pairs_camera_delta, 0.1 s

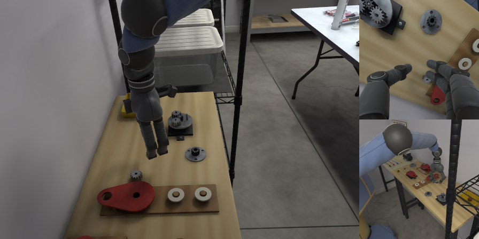R -76 67 716, 6 80 59, 41 52 -75, 34, tips 0 -29 177, 15 27 178, -15 28 178. Base. Camera 543, -5 -80 -59

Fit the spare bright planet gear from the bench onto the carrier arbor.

position x=-1 y=+1 z=-1 rotation rx=-0.1 ry=-1.2 rz=-0.9 grip=+1 thumb thumb_x=+0 thumb_y=+0 thumb_z=+0 index index_x=+0 index_y=+0 index_z=+0 middle middle_x=+0 middle_y=+0 middle_z=+0 | base forward=+0 left=+0 turn_left=+0.0
